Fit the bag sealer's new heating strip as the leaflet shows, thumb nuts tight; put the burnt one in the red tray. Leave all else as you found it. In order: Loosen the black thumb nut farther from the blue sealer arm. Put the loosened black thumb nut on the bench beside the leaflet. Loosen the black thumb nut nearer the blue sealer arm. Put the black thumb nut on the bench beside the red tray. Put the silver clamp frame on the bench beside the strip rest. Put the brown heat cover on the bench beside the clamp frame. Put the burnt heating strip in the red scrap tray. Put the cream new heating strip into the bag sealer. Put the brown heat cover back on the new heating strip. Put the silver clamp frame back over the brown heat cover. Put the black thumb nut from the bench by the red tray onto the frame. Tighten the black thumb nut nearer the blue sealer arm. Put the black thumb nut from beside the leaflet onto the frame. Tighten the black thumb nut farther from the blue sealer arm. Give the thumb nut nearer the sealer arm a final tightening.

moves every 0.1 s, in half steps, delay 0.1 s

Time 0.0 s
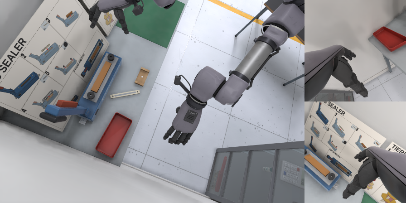C571 R489649361498599483401501516096t515488623i526605624m505606625r484606622l460602603e555594436 L551669281500600500536500593096t515512623i526395624m505394625r484394622l460398603e615578347

hold
R501498503499500502500
R500492513499496506500
R500478534498492517500
R501462553498486529500
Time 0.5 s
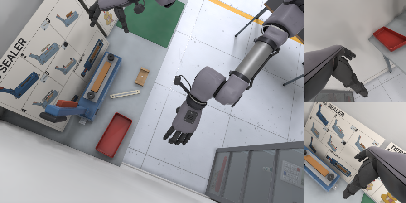C571 R489647363496598483401498514096t515488623i526605624m505606625r484606622l460602603e556594437 L551669280500600500536500593096t515512623i526395624m505394625r484394622l460398603e615578347

R507448563498480533500
R514436562497474535500
R521430559498472533500
R523436546498476529500
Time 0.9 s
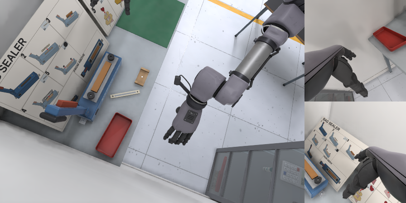C571 R490636375476595480403475500096t515488623i526605624m505606625r484606622l460602603e562589454 L550669281500600500536500593096t515512623i526395624m505394625r484394622l460398603e615578347

R521452529499482520500
R513472514499488511500
R506490506
hold
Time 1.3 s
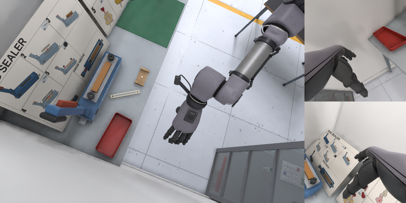C571 R493627380467592476407464489096t515488623i526605624m505606625r484606622l460602603e567581467 L551669281500600500536500593096t515512623i526395624m505394625r484394622l460398603e615578347

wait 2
B500499503
B501496515
B503490533
B505485550
